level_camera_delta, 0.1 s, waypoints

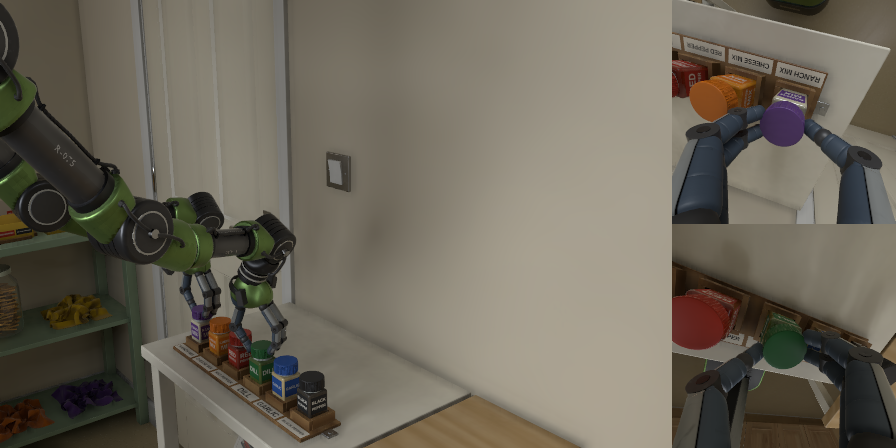R -159 646 1376, 16 99 -7, 90 -17 -40, 39, tips 0 -29 145, 12 28 146, -12 27 146. L -317 648 1577, 13 98 -14, -71 19 67, 39, tips 0 28 144, 12 -28 146, -12 -28 146. Base. Camera 1596, 0 27 96, 100 1 0

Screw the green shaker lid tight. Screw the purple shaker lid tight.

R500503500501570501486t500513497i500489497m500488497 L501502501501570500486t500487497i500511497m500511497 B500500500
